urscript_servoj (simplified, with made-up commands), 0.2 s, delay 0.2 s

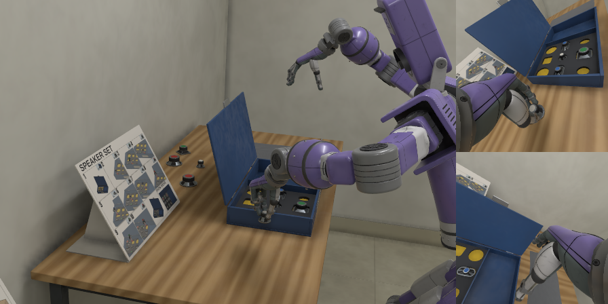R joints 128 48 -66 104 -106 98 -129, 538 -188 396, 0 0 -100, 100 0 0, 96, tips 15 -12 123, 21 106 124, 4 106 125, -13 107 122. L joints 78 92 -66 123 81 -39 3, 424 317 124, 0 0 -100, -87 50 0, 16, tips 15 -31 124, 24 -61 125, 6 -61 125, -10 -43 56. Torso joints 411. Base. Camera -154 1577 771, 46 -83 -32, -86 -50 4
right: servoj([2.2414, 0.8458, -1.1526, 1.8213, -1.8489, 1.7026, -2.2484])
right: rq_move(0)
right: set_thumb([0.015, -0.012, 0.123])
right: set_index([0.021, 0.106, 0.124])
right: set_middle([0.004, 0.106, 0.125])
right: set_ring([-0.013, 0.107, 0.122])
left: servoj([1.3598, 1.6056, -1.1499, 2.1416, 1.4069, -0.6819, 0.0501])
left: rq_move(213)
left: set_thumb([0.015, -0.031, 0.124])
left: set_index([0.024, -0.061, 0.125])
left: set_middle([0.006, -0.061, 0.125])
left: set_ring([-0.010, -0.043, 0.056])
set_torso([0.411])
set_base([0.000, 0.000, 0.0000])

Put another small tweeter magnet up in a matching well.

right: servoj([2.2421, 0.8460, -1.1518, 1.8208, -1.8479, 1.7027, -2.2489])
left: servoj([1.4312, 1.3949, -1.1676, 2.3156, 1.0942, -0.8746, 0.4281])
left: rq_move(252)
left: set_thumb([0.017, -0.049, 0.118])
left: set_index([0.022, -0.050, 0.121])
left: set_middle([0.006, -0.054, 0.122])
